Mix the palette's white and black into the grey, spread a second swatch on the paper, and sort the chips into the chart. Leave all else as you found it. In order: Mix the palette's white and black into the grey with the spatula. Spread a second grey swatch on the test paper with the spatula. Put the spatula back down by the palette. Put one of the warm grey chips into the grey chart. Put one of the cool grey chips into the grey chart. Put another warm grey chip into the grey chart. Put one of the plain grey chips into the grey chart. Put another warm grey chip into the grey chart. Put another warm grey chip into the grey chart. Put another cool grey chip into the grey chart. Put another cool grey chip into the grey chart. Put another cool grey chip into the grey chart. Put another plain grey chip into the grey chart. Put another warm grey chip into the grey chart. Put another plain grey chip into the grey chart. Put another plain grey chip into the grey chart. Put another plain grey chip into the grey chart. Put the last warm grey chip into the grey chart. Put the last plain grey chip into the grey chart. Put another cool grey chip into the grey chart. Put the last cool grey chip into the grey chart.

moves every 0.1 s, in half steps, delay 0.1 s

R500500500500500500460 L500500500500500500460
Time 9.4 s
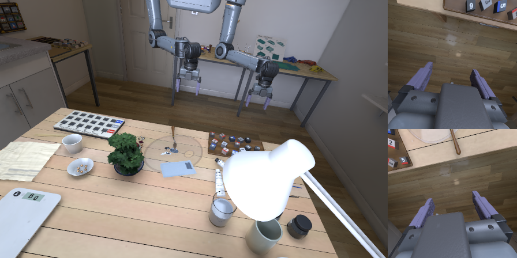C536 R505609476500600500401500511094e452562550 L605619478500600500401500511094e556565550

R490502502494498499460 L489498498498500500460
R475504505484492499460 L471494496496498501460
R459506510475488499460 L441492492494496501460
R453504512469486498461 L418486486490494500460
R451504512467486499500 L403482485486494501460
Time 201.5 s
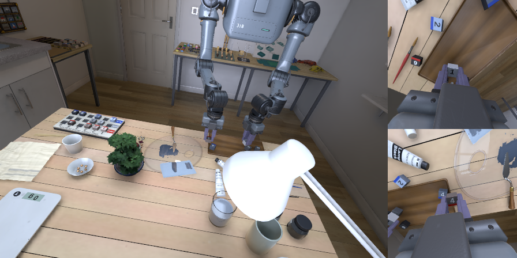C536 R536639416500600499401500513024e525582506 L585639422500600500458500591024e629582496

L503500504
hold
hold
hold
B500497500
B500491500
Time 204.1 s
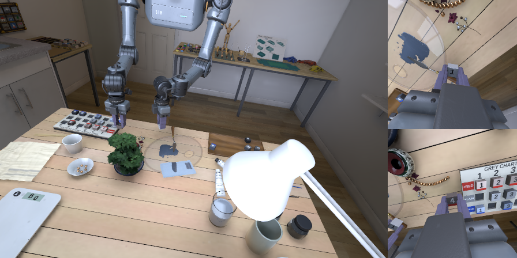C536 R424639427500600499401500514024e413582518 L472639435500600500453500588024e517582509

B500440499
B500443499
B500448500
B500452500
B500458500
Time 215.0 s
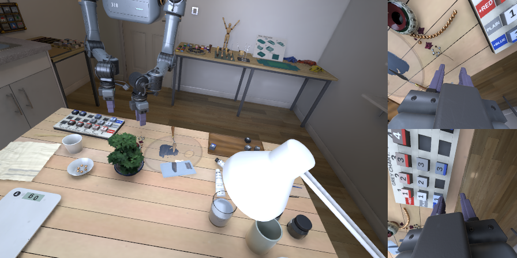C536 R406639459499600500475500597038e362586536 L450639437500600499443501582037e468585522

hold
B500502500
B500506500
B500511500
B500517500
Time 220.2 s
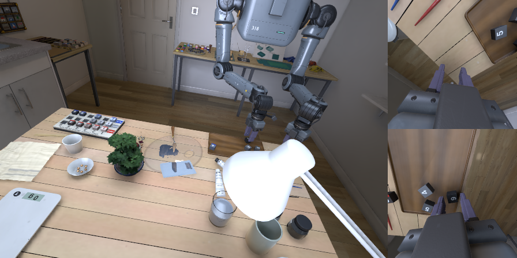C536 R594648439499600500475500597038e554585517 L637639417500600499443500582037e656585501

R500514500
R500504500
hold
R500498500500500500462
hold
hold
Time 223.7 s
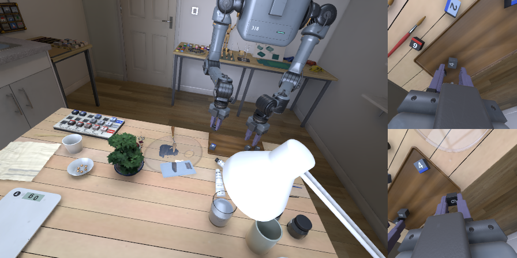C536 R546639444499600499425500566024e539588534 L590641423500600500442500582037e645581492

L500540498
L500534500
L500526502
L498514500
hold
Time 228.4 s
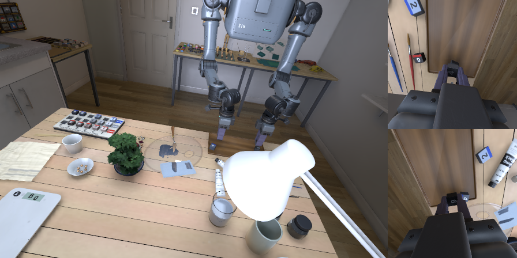C536 R549639426501600499487500401024e531584511 L597639422500600500514500599024e633583498

B501451502
B501447502
B501443502
B501439501
B501437501
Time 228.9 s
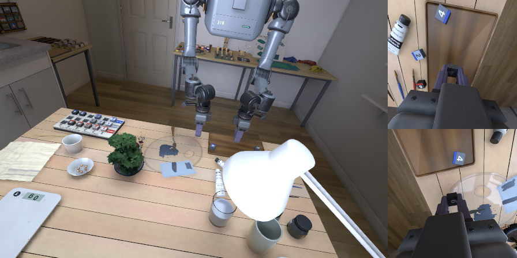C536 R520639428501600500488500401024e503584514 L569639425500600500513500599024e605583501

B500435502
B500433502
B501431502
B501429502
B501428502
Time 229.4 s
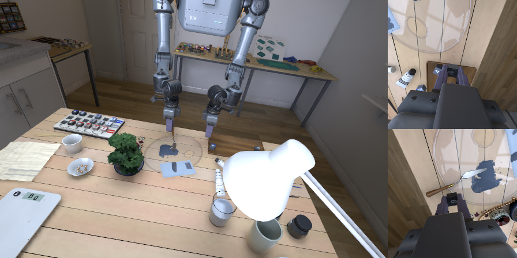C536 R483639432501600500489500401024e467584517 L532639429500600500512500599024e568583505

B501428502
B500428502
B500428502
B500429502
B500430502
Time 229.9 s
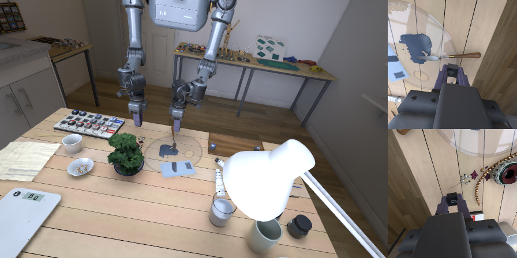C536 R444639436501600500489500401024e427584521 L492639433499600500512500599024e528583509

B499432502
B499434502
B499436502
B500438502
B500442502
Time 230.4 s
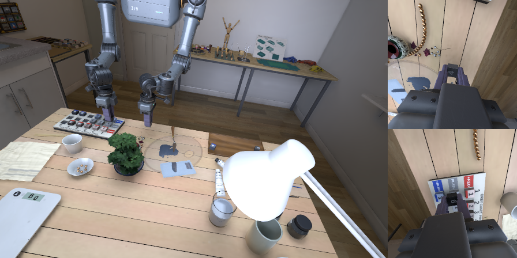C536 R407639439501600500490500400024e389584524 L456639437500600500511500599024e491583514

B499445502
B499448501
B499453501
B499457501
B499461501
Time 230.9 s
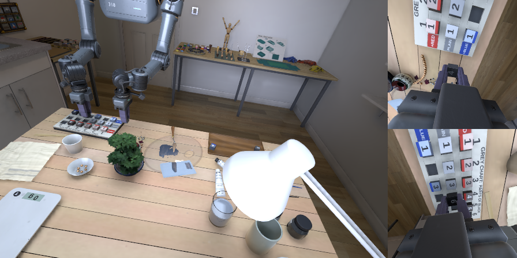C536 R379639442501600500491500400024e359584527 L427639440499600500510500599024e461583517

B500466501
B500471501
B500476501
B499481501
B499487500
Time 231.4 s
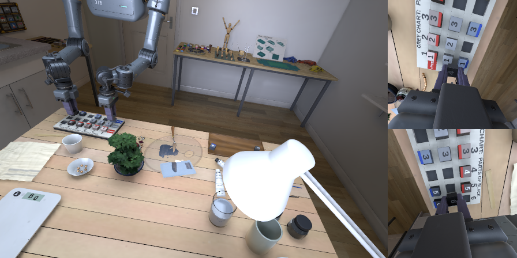C536 R363639444501600500491500400024e341584528 L411639442500600500510500600024e443583519

B500492500
hold
hold
hold
hold
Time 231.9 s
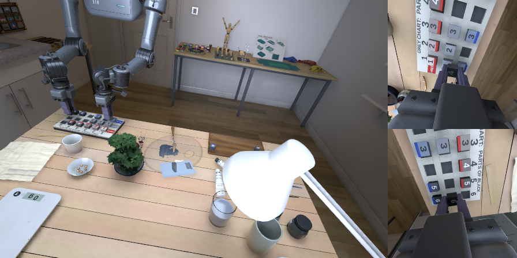C536 R360639444501600499491500400024e337584529 L409639442500600500510500600024e439583519

hold
hold
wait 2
R492506503500502500500
R485512505500504500500
R481518507500506500500
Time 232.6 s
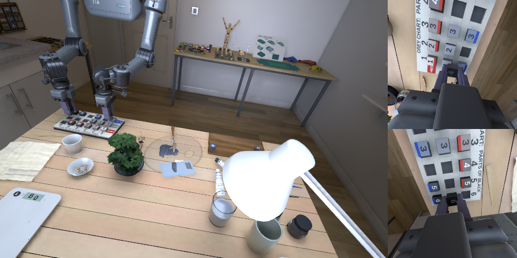C536 R360640444501600500490500400024e337584529 L409639442500600500510500600024e439583519

R483522507500506500500
R490522504
R496518501
R500510498
hold
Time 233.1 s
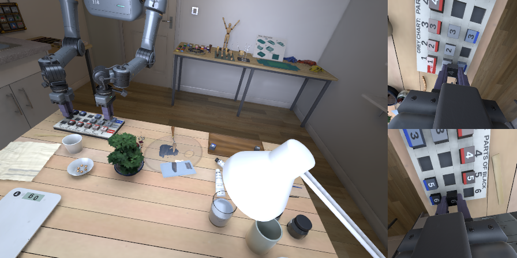C536 R356645446501600500487500401024e334584530 L409639442500600500510500600024e439583519

hold
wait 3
R502504500
R504508499
R504510499
R502510500
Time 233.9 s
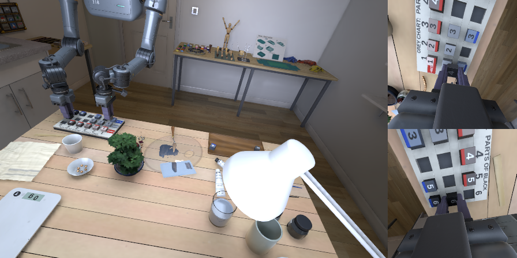C536 R357647445501600500487500401024e333584530 L409639442500600500510500600024e439583519

hold
R500502500
hold
hold
R500500500500500500510
R500500500500500500508
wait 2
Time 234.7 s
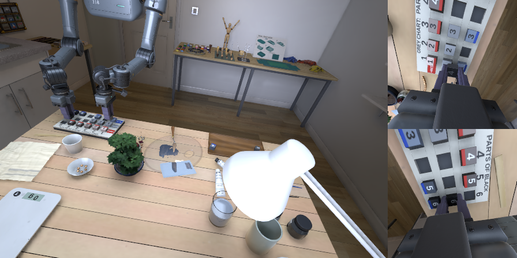C536 R357648445501600500487500401024e333584530 L409639442500600500510500600024e439583519

hold
hold
R500492500
R500476500 L500500500500502500500
R492464501500498500506 L490500500
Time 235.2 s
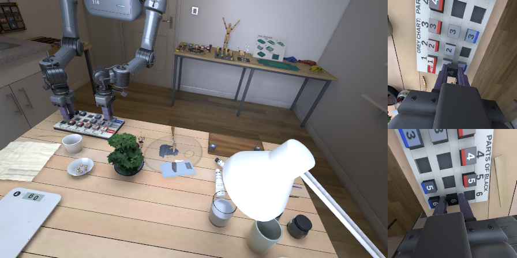C536 R357647445501600499487500401032e333584530 L409639442500600500510500600024e439583519

R480460501500492500500 L474500501500502500500
R456470504500486500500 L449500501500504500500
R428486508500484500500 L423500501500504500500
R413498511500486500500 L405500500
R410500510500486500500 L399500501500504500500
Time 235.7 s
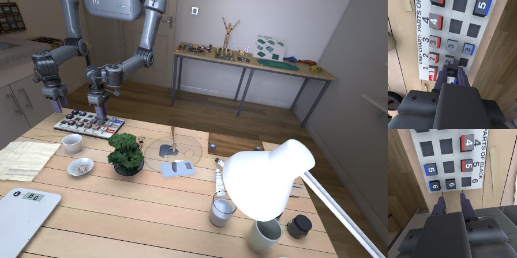C536 R345639447502600499497499400038e335585533 L395639442500600500513500599024e436581514

R424500507500484502500 L415504501
R450500505500484502500 L439512500
R474500504500486500500 L465522500
R490500502500486500500 L488530500
R498500500500490500500 L500526500
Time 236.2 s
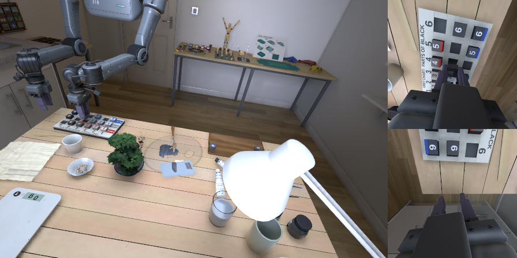C536 R330639448501600499510499401038e334585534 L378642442500600500515500599024e432577507

R500500500500496500500
hold
L500500500
hold
hold
hold
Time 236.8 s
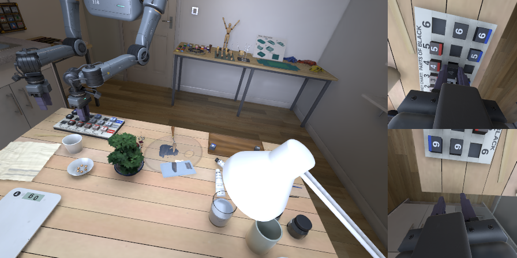C536 R329639448501600500515499401038e334585533 L378646442500600500515500599024e433576506

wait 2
L498502500
L494506501
L496508501
L498506500
L500508500
L500508500
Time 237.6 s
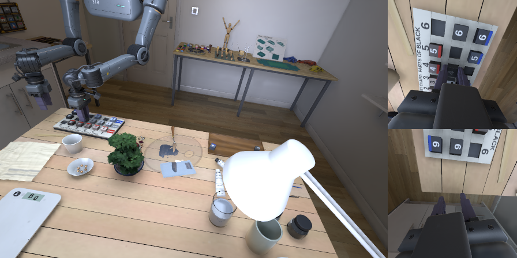C536 R329639448501600500515499401038e334585533 L377647442500600500515500599024e433576506

hold
hold
hold
L500500500500498500510
L500502500500498500508
hold
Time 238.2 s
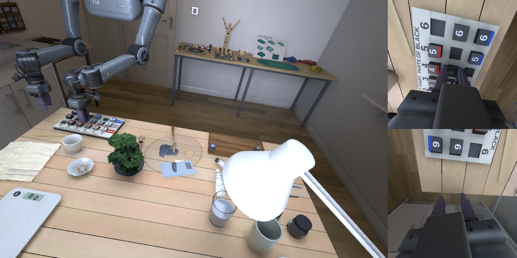C536 R329639448501600500515499401038e334585533 L377648442500600500514500599024e433576505

hold
L500490500
L500476500
R509500494 L506466499500492500506
R526500487 L516460499500478500500
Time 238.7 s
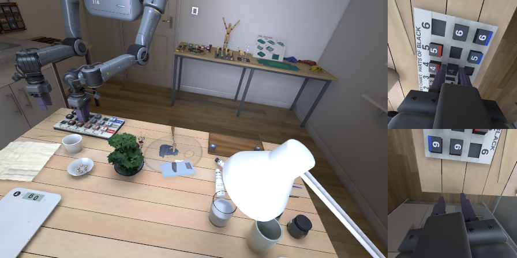C536 R329639448501600500515499401038e334585533 L377646442500600500514500599032e433576506

R549500477 L538468497500466500500
R573500467 L564484497500462500500
R590500458 L584498495500462500500
R596500455 L592500494500464500500
R594500455 L590500494500464500500
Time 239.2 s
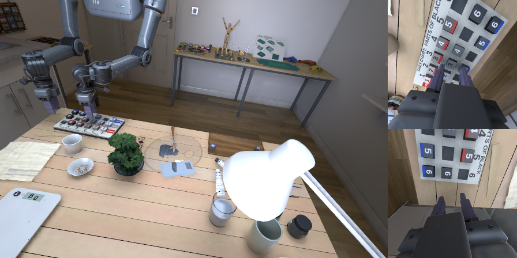C536 R348639440501600500515500401038e334582523 L393639442499600500480500598038e437582517

R592500458 L584502495500462500500
R577498464 L570502496500464498500
R552498475 L548500496500464498500
R528500485 L524500498500472500500
L508500501500486500500
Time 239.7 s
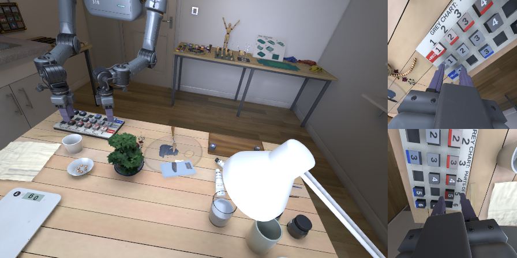C536 R367639431501600500515500401038e338576513 L411639440500600499450501587038e441584522

R502500500
hold
hold
B500501500
B500505500
B500510500
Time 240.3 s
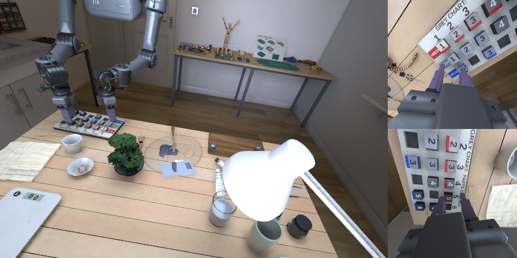C536 R368639430501600500515499401038e338576512 L412639440500600499445501584038e442585523

B500515500
B500520500
B500525499
B501530499
B501535500
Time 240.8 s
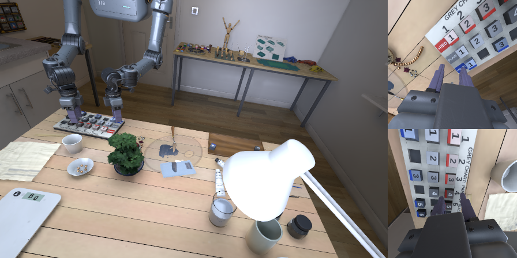C536 R377639429501600500515499401038e347576511 L421639440500600499445501584038e451585522

B500539500
B500543499
B501547499
B501551500
B500554500
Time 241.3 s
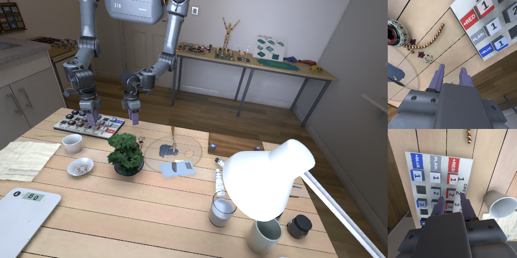C536 R400639427501600500514499401038e370576509 L444639438500600499445501584038e474585519

B500558499
B501561499
B501563499
B501565499
B501568499
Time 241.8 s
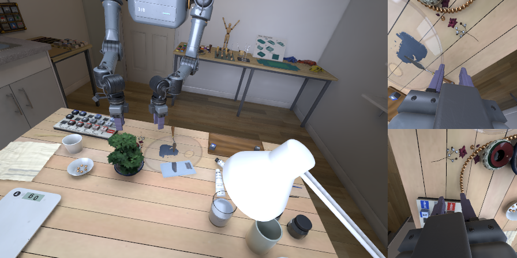C536 R432639424501600499514499401038e403576506 L476639434500600499446501584038e506585516

B501570499
B501571499
B501572499
B501572499
B501572499
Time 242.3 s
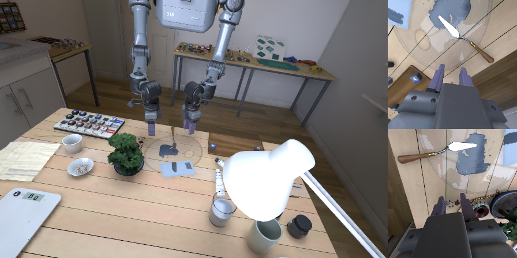C536 R475639420501600500514499401038e449576502 L519639430500600499446501584038e553585511

B500572499
B500572500
B501571500
B501570499
B501568499
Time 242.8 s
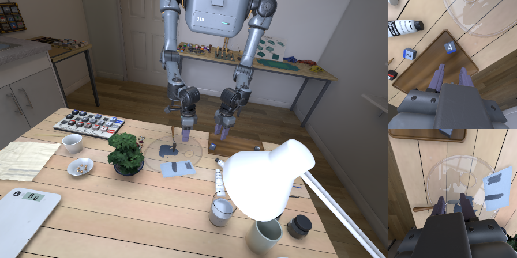C536 R511639416501600500514499401038e482576499 L555639426500600499446501584038e585585508

B501567499
B501565499
B501562499
B501558499
B500555499
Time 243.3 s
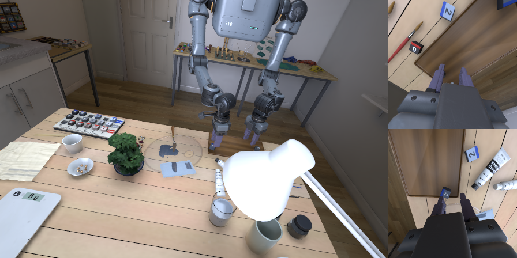C536 R547639412501600499513499401038e518576495 L591639422500600499446501584038e622585504

B500552500
B501548500
B501544499
B500540499
B500536500
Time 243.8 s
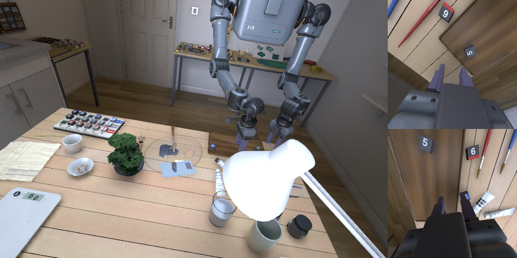C536 R575639409501600499513499401038e546576492 L619639419500600499447501585038e650585501

B500531500
B501526500
B501522499
B500517499
B500512500
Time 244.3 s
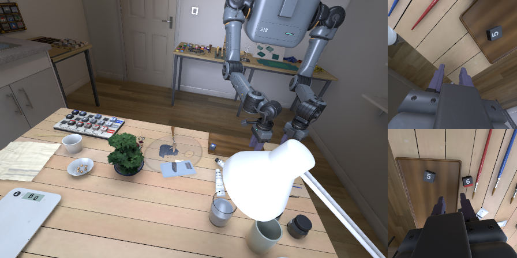C536 R592639407501600499513499401038e564576490 L636639417500600499447501585038e668585499

B500506500
hold
hold
hold
hold
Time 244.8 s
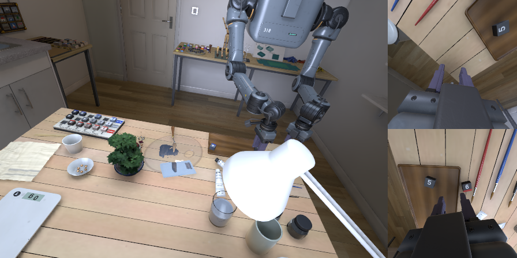C536 R594639407501600500513499401038e566576490 L638639417500600499447501585038e670585498

hold
hold
hold
hold
hold
R504500489
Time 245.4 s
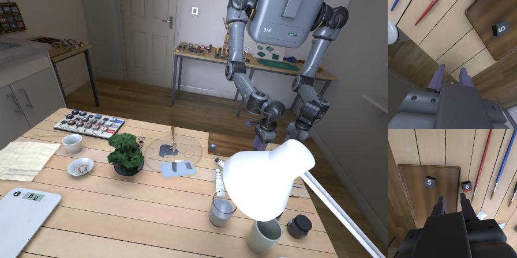C536 R594639407501600500513499401038e566576490 L638639417500600499447501585038e670585498

R508500476500498500500
R511498461 L508500498
R514500455500498500500 L518500497
R513500461 L520500498
R507498474 L516500499
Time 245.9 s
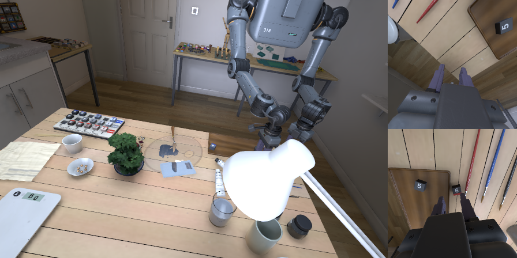C536 R597639399501600500514500401038e566570482 L641639416500600499447501585038e670585499

R502500489 L510500500
hold
R500500500
hold
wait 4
R500514500500498500500
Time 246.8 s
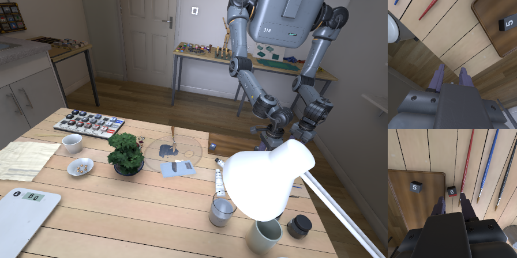C536 R597639396501600500514499401038e567567478 L642639416500600499447501585038e670585499

R500530500500496500500
R500540500500494500500
R500542500
R500536500500498500500
R500528500
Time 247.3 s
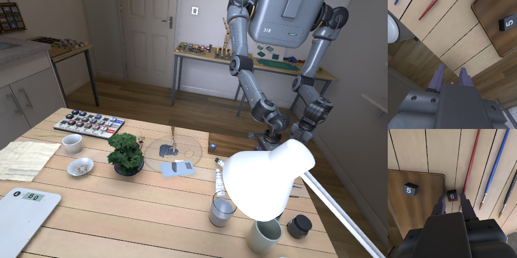C536 R597647396501600500517500402038e567564475 L642639416500600499447501585038e670585499

R500514498
hold
R502500500
R502500500500500500462
hold
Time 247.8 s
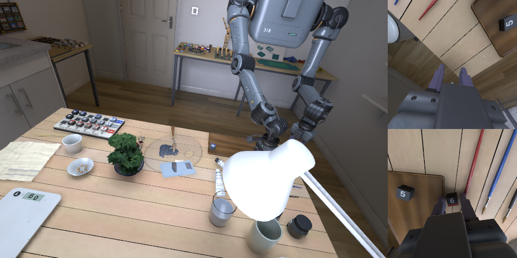C536 R597651396501600500518500402038e568562473 L642639416500600499447501585038e670585499

hold
hold
hold
hold
hold
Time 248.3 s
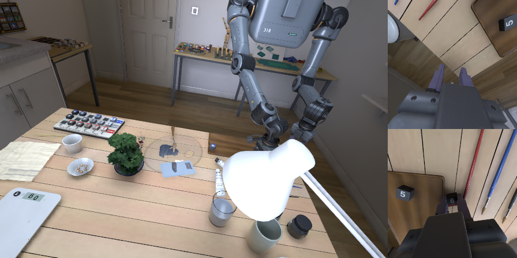C536 R598651396501600500518500402024e568562473 L642639416500600499447501585038e670585499

hold
Le496496491
hold
R500500500 Le493496485
R500490502 L500500500500494500500
R500474500 L498500500500484500500
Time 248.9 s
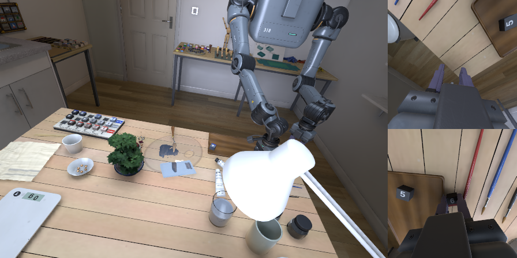C536 R598651396501600500518500402024e568562473 L643639416500600499447501585038e670584497

R494458501 L490500502500476500500
R486446503 L476500505500476500500
R464454505500508500500 L451500508500476500500
R434476507500524500500 L425500511500474500500
R410494509500534500500 L407500514500476500500
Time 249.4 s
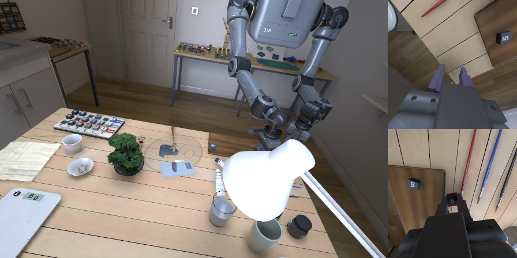C536 R594640397501600499515499401024e565567478 L637639417500600499431501572038e669584497

R398500512500536500500 L401500515500476500500
R398502512500536500500 L403500515500474500500
R400502511500538500500 L407500514500474502500
R416500508500538500500 L423500513500476502500
R442500507500536502500 L447500508500476500500
